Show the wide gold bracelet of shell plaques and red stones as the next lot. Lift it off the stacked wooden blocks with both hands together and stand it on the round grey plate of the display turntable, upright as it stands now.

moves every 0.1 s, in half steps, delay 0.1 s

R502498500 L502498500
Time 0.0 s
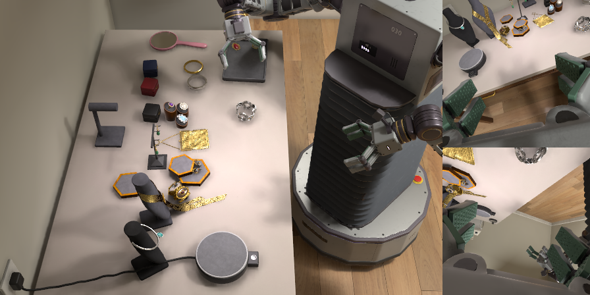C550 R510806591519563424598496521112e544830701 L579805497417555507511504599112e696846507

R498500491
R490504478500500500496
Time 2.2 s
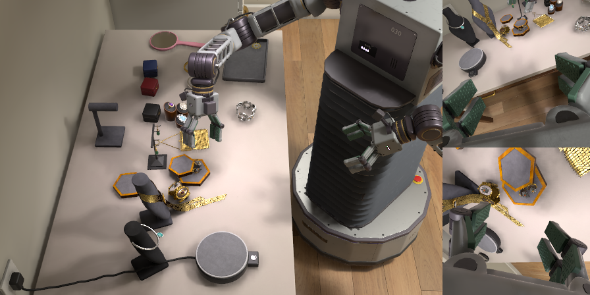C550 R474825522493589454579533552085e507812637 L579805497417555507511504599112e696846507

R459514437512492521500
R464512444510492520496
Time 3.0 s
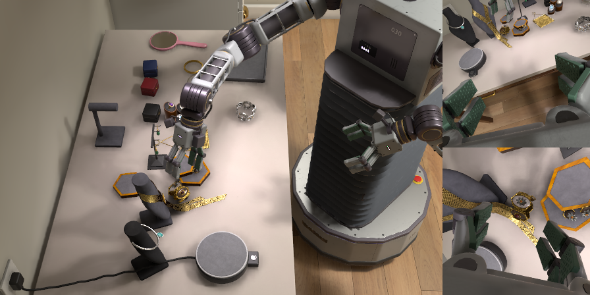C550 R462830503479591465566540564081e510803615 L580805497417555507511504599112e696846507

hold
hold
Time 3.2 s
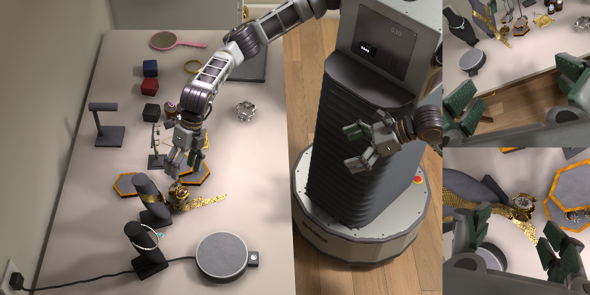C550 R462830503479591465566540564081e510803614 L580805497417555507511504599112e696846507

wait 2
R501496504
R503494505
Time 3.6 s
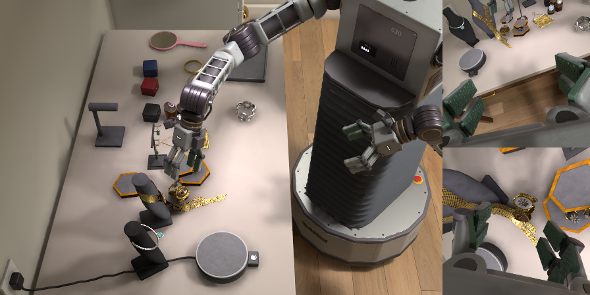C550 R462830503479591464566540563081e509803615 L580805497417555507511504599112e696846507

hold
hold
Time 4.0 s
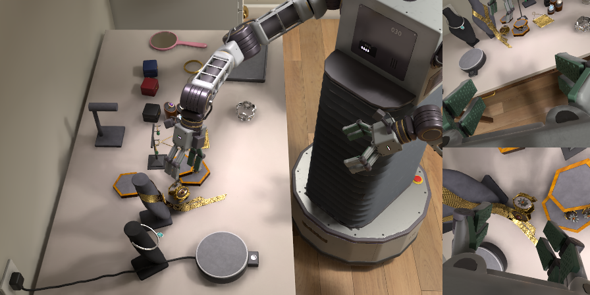C550 R462829503479591464566540563081e509803615 L580805497417555507511504599112e696846507

R494516497511498496489
R493526495517498495500
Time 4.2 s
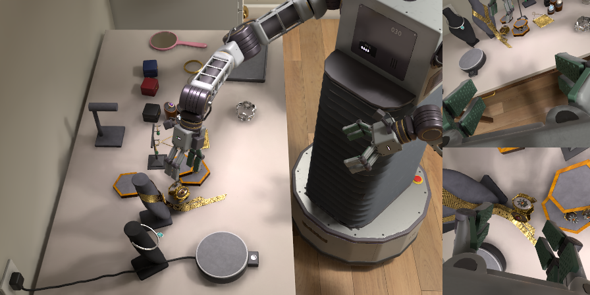C550 R461831503480593468566537565070e510802612 L580805497417555507511504599112e696846507

R493532493522496494493
R493534493522496494500
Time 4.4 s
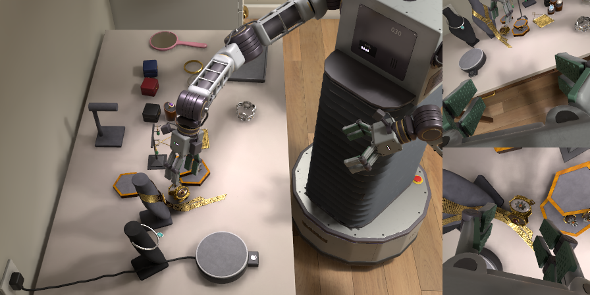C550 R460835502483595475566530569064e512799606 L580805497417555507511504599112e696846507

R493532495522498494496
R493532497517498495500
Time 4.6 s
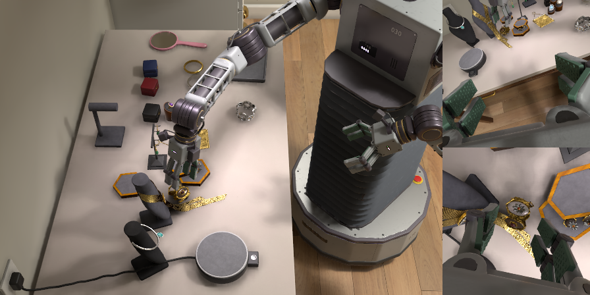C550 R459839501485597483566523572060e515795599 L580805497417555507511504599112e696846507

R494532497511498498500
R494530497
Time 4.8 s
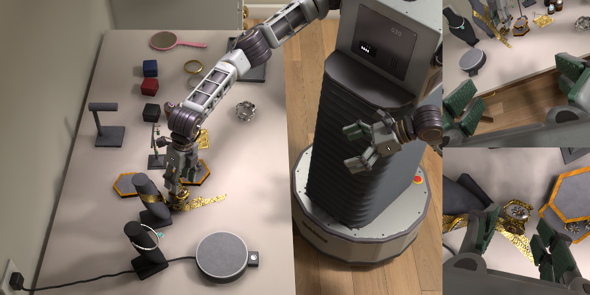C550 R458843500487598487565518573060e518792594 L580805496417555507511504599112e696846507

R494524497502500500500
R496520499
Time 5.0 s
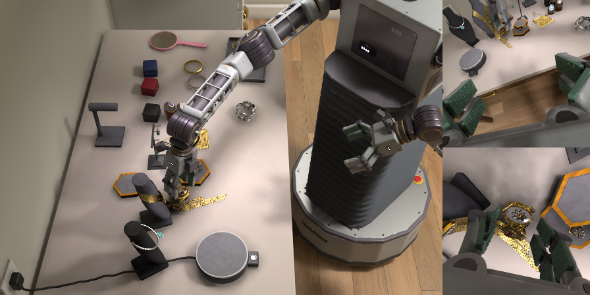C550 R457847499487598488565518574060e520791591 L580805497417555507511504599112e696846507

R500514500
R501506504
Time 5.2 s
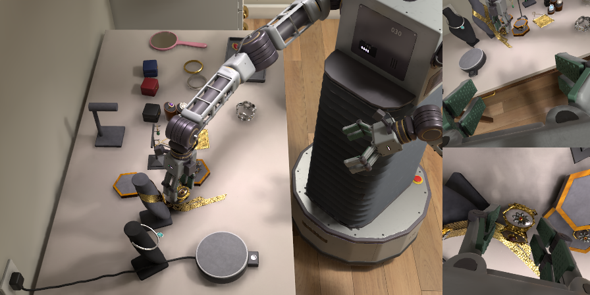C550 R457849499487598488565517574060e522790589 L580805496417555507511504599112e696846507

hold
hold
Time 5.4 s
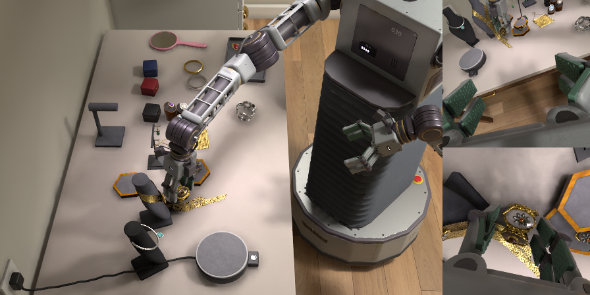C550 R457849499487598488565518574060e522790589 L580805496417555507511504599112e696846507

hold
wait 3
R505496505
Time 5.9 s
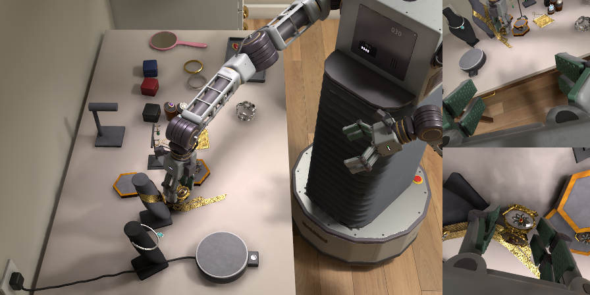C550 R457849499487598488565518574060e522790589 L580805496417555507511504599112e696846507

hold
hold
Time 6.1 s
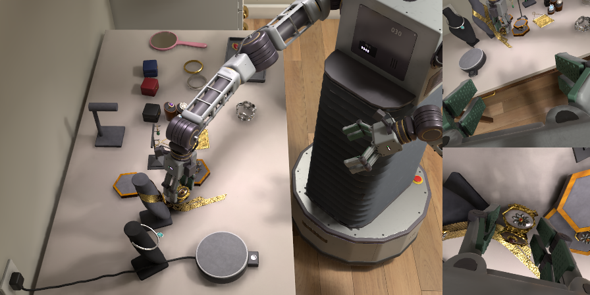C550 R457849499487598488565518574060e521791590 L580805497417555507511504599112e696846507

R501500504500500500494
R502502502500500500478
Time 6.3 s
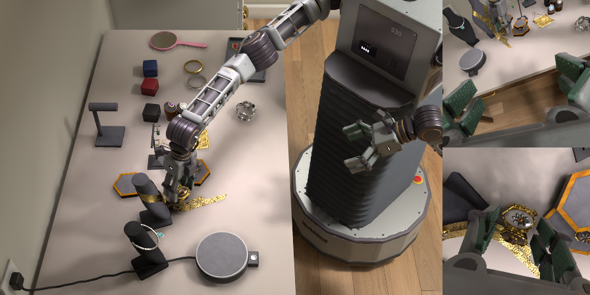C550 R457849499487598488565517574059e522791589 L580805497417555507511504599112e696846507

hold
hold
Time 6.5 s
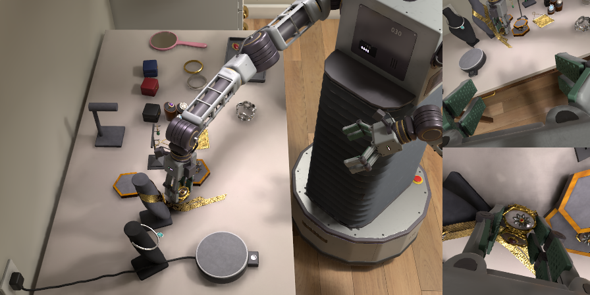C550 R457850499487598488565517574047e523790588 L580805496417555507511504599112e696846507

hold
hold
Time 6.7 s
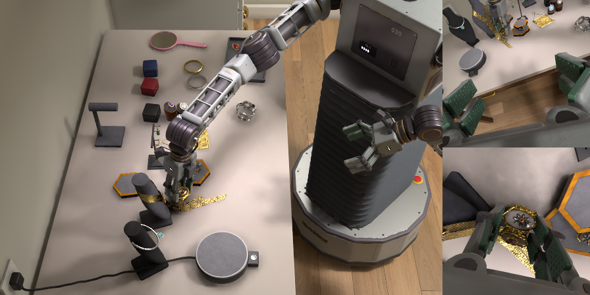C550 R457850499487598488565517574046e523790588 L580805497417555507511504599112e696846507

hold
R503492505497496506500 L494498499502496498500
R509488504494494511500 L487500495503492496497
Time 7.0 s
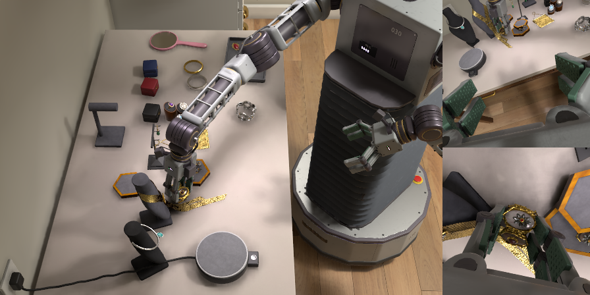C550 R457849498487598488565518574046e521791590 L580805496417555507511504599112e696846507

R514486503491490515500 L479502494505488493500
R518484499491488517500 L475504491508484491500
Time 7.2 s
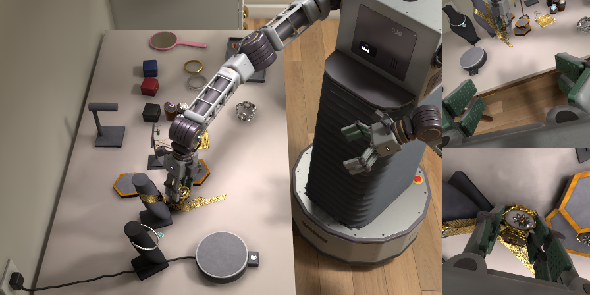C550 R458848498482597485562523575046e517796597 L578806495417556505507502600110e694845505

R523482496488488518500e483538544 L470506488508480491497
R530482492486488520500e489542545 L464508485508476489500
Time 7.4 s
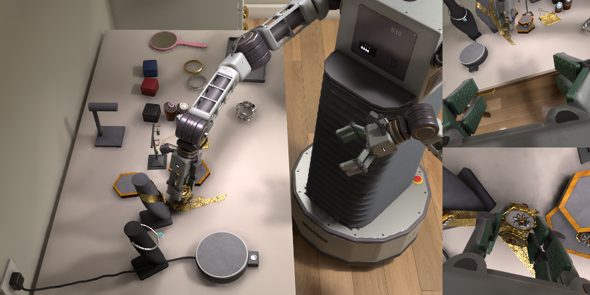C550 R460847498476595481557530577046e515801603 L575807494419559501501498600108e690844502

R536484491482486521500e489540549 L460510484511474488497
R541488490480486519500 L456510483512474488500
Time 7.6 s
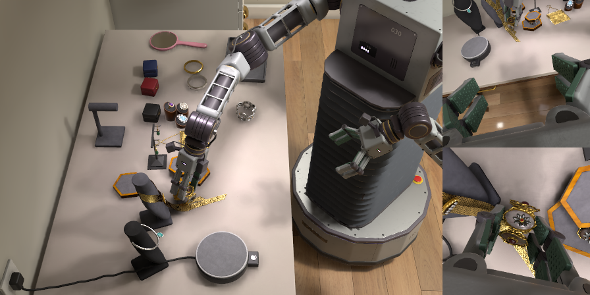C550 R463845497470592474550539577046e513805608 L570808492422562496491495599105e684843500

R545492490480486517500 L456510483512472488497
R549494489479488512500 L454512483513472486500
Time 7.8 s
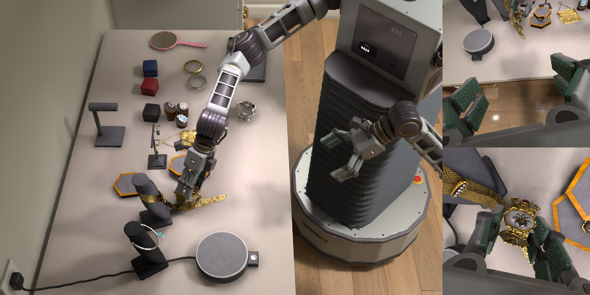C550 R468844496465587466544548576046e512809614 L566809490425566492481491598103e678842498

R549496489480488510500 L456512483513472486496
R549498491478488508500 L456512485513472486500e440476474
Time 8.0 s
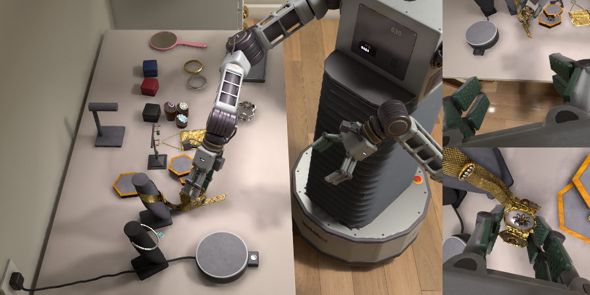C550 R473844494463583457538555574046e512812618 L561811488430570488470487595100e671841496

R551500491478488506500 L456512487511472486497e450466466
R552500494479486504500 L456514485511472486500e452460466
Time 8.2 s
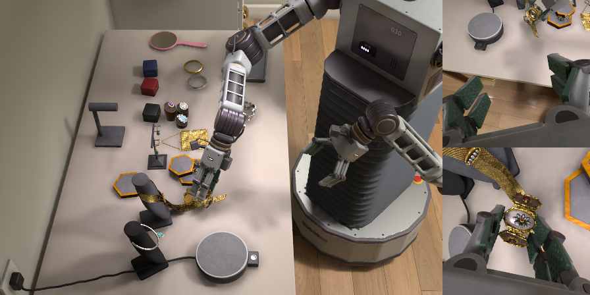C550 R478844493463578450533562571046e512815622 L556813486435575484460484590096e665837492

R552500494477486502500 L456512487512474488497e450460472
R549504497478486500500 L456514487512474488500e450460474
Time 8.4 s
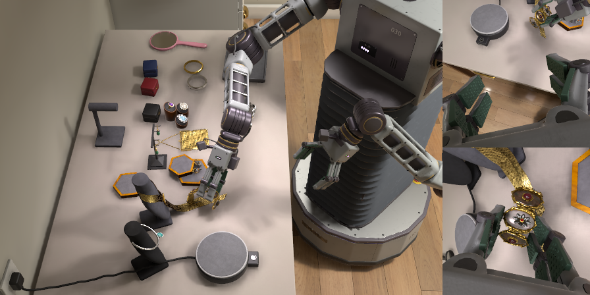C550 R484844492465573442528568568046e513818626 L551815484441579481450483585094e660833489

R549504497478484500500 L455514489512472488497e447460478
R547504499478484500500 L455514489513472486500e446460483
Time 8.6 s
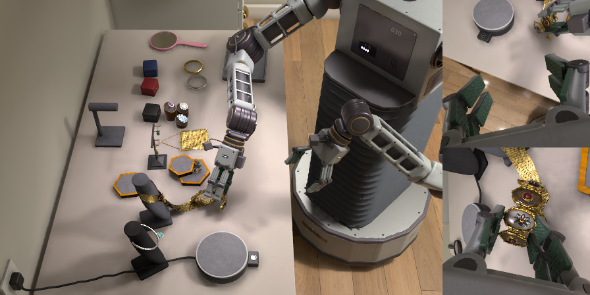C550 R489845492468568434525573563046e513821631 L546817483447582480441481579091e655829486

R545504501478482500500 L455514489513472486497e443458487
R542504502478480500500 L455514491511472488500e445456489
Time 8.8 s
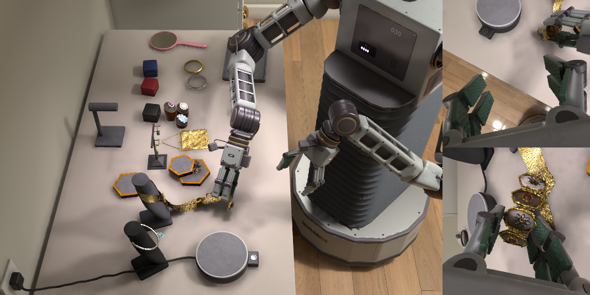C550 R494846492472562427521578559046e514824635 L541818481454586479432481571088e649824485

R542504502478480500500 L455514491511472488497e444458493
R538502501475480501500 L454514493512474488500e443456497
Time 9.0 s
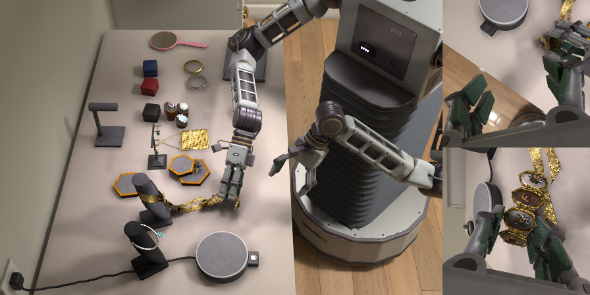C550 R498847492478556420517583554046e515826639 L536820480460589478424482562085e643820484

R534504503475478503500 L456516494513474486497e443456501
R530504502475478503500 L456516494512472488500e442454505
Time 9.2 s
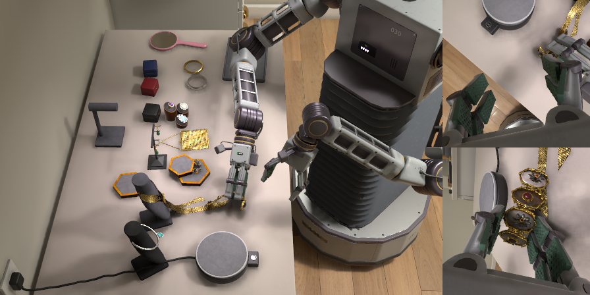C550 R502847492484549414513587547046e516827643 L531822479467592479417483553082e637815484

R528504503475478503500 L458514496512474488500e446454508
R520504502477480506500 L462512497510478490500e452454507
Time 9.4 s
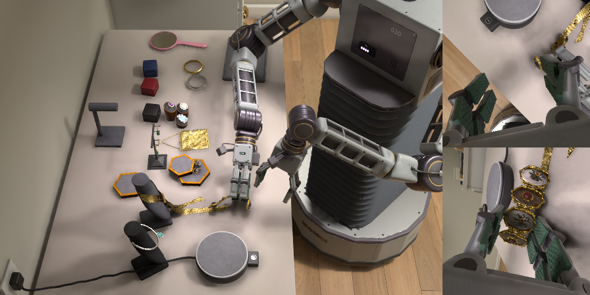C550 R505848492490540409508591540046e515827646 L526825478474594480411485544081e631810485

R516504501480484506500 L470510496508480491497e460462508
R511500498487488506500 L478506498505486495500e468476510
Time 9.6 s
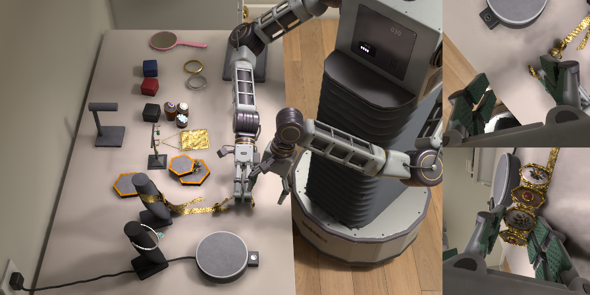C550 R507849492496532405503595532046e515826648 L522826478480596482407487536080e627806485

R506498499491492504500 L488502500505492497500
hold
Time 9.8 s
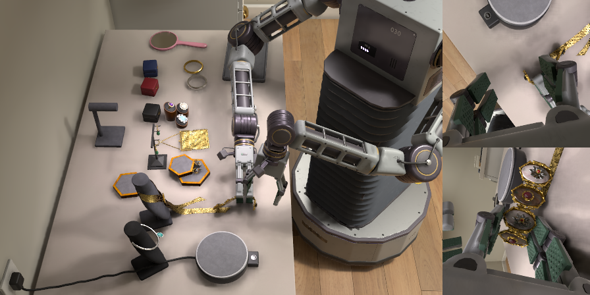C550 R507849492499528404501596528046e513824648 L519827478482597483406489531078e624804486

L502496500
hold
